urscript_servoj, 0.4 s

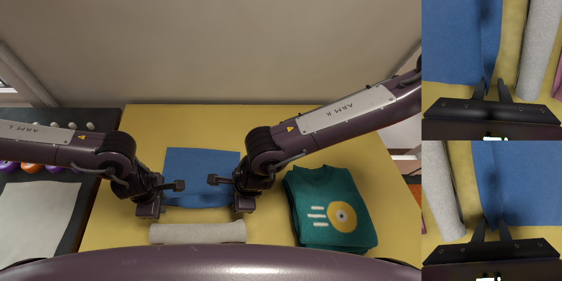R joints 97 26 -128 124 -51 -16 91, 317 -75 804, 4 11 -99, 100 0 4, 26. L joints 92 47 -125 131 -56 -22 75, 303 146 805, 5 -10 -99, -100 1 -5, 26. Torso joints 717. Base. Head 0 56. Camera 126 1 1416, 56 0 -83, 0 -100 0
servoj([1.6996, 0.4572, -2.2342, 2.1705, -0.8846, -0.2753, 1.5801]) # right
rq_move(194) # right
servoj([1.5991, 0.8285, -2.1733, 2.2812, -0.9748, -0.3767, 1.3097]) # left
rq_move(195) # left
set_torso([0.717])
set_base([0.000, 0.000, 0.0000])
set_head([-0.0004, 0.9786])

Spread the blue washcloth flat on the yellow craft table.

servoj([1.7436, 0.4816, -2.1953, 2.2068, -0.9283, -0.1986, 1.6084]) # right
rq_move(168) # right
servoj([1.6463, 0.8461, -2.1361, 2.3219, -1.0378, -0.2975, 1.3577]) # left
rq_move(167) # left
set_base([0.000, 0.000, -0.0001])
